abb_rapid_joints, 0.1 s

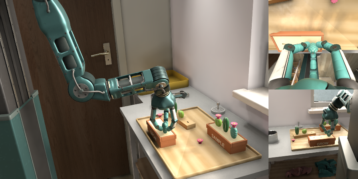R joints -7 5 93 38 -83 110, 422 108 81, 1 0 -100, -22 -98 0, 19, tips 0 -19 151, 15 9 152, -15 9 151. Torso joints 792. Base. Camera 374 -842 595, -6 94 -34, 100 3 -9
MoveAbsJ [-6.8,5.0,92.8,37.6,-83.4,109.9], vmax, fine, tool0;
g_MoveTo 19.0;
Set_thumb [0.0,-18.5,151.3];
Set_index [15.2,8.8,151.6];
Set_middle [-14.9,8.6,151.3];
Set_torso [792.2];
Set_base [0.0,0.0,0.0];

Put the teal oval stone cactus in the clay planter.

MoveAbsJ [-6.9,5.1,91.7,37.5,-82.8,109.5], vmax, fine, tool0;
g_MoveTo 20.3;
Set_thumb [0.0,-19.5,151.4];
Set_index [16.3,9.4,151.6];
Set_middle [-16.0,8.7,151.3];
Set_base [-0.1,0.0,0.0];
